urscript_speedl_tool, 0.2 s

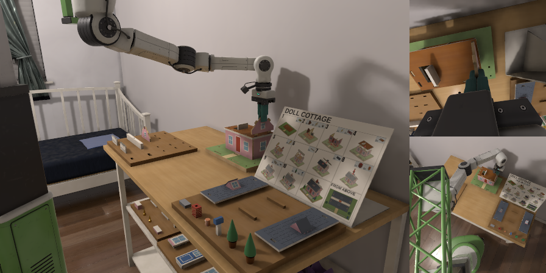R 237 319 1290, 0 100 0, 52 0 -86, 5. Base. Camera 1314, -1 29 96, 100 3 0

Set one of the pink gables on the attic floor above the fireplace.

speedl(in_tool([0.001, 0.000, 0.016, 0.00, 0.00, 0.00]), a=5)
rq_move(255)
set_base([0.000, 0.000, 0.00])
